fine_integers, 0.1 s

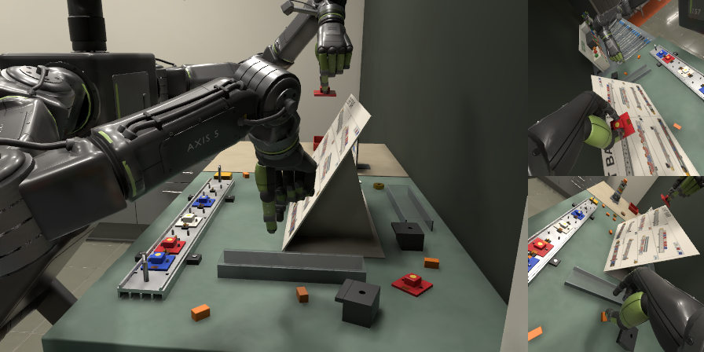R 398 -203 129, 0 -1 -100, 18 98 -1, 15, tips 15 25 124, 15 68 125, 7 43 74, -10 40 66, -21 39 60. L 471 204 298, -1 6 -100, -8 99 6, 4, tips 15 -35 124, 16 -63 125, 7 -45 63, -10 -42 56, -22 -42 51. Base. Camera 454 -801 368, -12 95 -28, 99 12 0
39791,-20271,12882,-2793,-31269,177,1537,1516,2540,12416,1543,6833,12518,657,4321,7403,-958,3988,6553,-2133,3890,5956,47056,20359,29776,1274,-31299,-964,412,1483,-3474,12380,1618,-6295,12524,689,-4477,6253,-974,-4206,5612,-2202,-4191,5095,0,0,0

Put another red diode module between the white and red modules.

39821,-20291,12894,-2794,-31269,199,1522,1534,2560,12414,1534,6813,12516,651,4348,7359,-959,3990,6567,-2127,3900,5998,43615,17676,27931,-1474,-31227,-774,0,1981,-6475,10979,2120,-3152,11019,691,-4481,6248,-1072,-4302,5613,-2171,-4194,5083,9,6,0
